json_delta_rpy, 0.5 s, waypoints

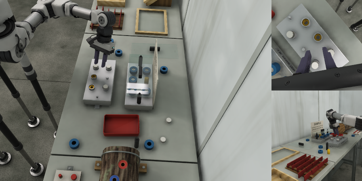R 534 222 111, -7 -35 -93, -98 17 0, 32. Base. Camera 956 -529 968, -18 60 -78, 94 33 4

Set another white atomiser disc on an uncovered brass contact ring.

{"arm": {"position": {"x": 170.9, "y": -76.9, "z": 33.7}, "rotation": {"roll": 20.1, "pitch": -3.2, "yaw": -0.6}, "grip": 0.32}, "base": {"forward": 0.0, "left": 0.1, "turn_left": 0.0}}
